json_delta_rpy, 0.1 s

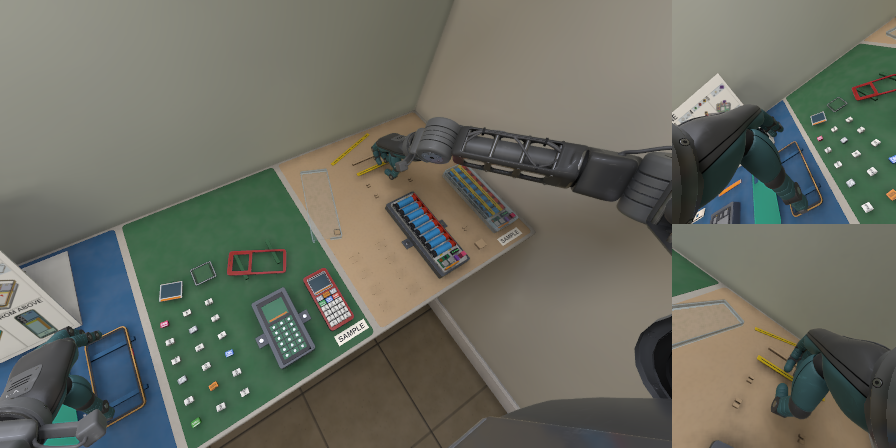R 551 -366 873, 2 0 -100, 100 0 2, 11, tips 17 27 107, 18 63 107, 6 43 74, -10 40 65. L 368 312 980, 0 1 -100, -100 0 0, 96, tips 15 12 123, 21 -106 124, 4 -106 125, -13 -107 122. Base. Camera 184 50 1499, 39 -30 -87, -51 -86 7

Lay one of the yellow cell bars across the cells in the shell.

{"right": {"position": {"x": 7.7, "y": 0.6, "z": -1.0}, "rotation": {"roll": 0.0, "pitch": -0.2, "yaw": 0.0}, "grip": 0.08}}
